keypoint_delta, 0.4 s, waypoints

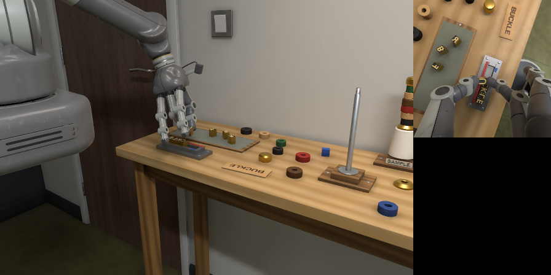R -59 271 906, 33 93 -16, -34 -4 -94, 14, tips 0 -19 175, 30 96 176, 0 19 177, -30 99 175. Camera 348, -1 32 95, 100 2 0

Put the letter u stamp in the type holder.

R505507495484498459483499492t500511496i500500500m500483494r500500500
